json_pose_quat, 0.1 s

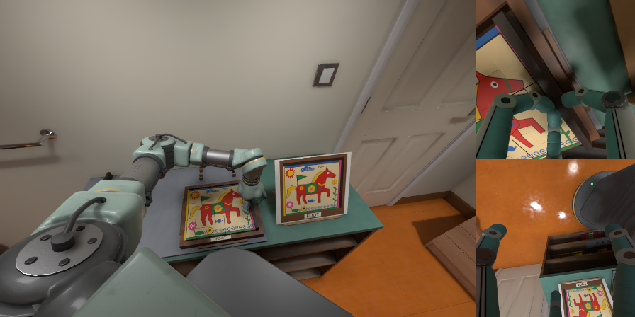R 266 -383 1098, 0 0 -100, 0 100 0, 142, tips 0 -82 147, 71 41 147, -71 41 147. L 454 209 808, 1 0 -100, 65 -76 1, 8, tips 0 17 132, 6 -7 130, -7 -7 130. Base. Camera 96 43 1417, 63 39 -68, 52 -85 0
{"right": {"position": [0.266, -0.383, 1.098], "rotation": [0.001, -0.001, -1.000, 0.000], "gripper": 0.142, "thumb": [0.000, -0.082, 0.147], "index": [0.071, 0.041, 0.147], "middle": [-0.071, 0.041, 0.147]}, "left": {"position": [0.454, 0.209, 0.808], "rotation": [0.003, 0.938, 0.346, 0.002], "gripper": 0.008, "thumb": [0.000, 0.017, 0.132], "index": [0.006, -0.007, 0.130], "middle": [-0.007, -0.007, 0.130]}, "base": [0.000, 0.000, 0.000]}

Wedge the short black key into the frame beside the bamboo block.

{"right": {"rotation": [0.001, -0.002, -1.000, 0.000]}, "left": {"rotation": [0.001, 0.938, 0.346, 0.002], "gripper": 0.000, "thumb": [0.000, 0.013, 0.130], "index": [0.004, -0.004, 0.128], "middle": [-0.004, -0.004, 0.128]}}
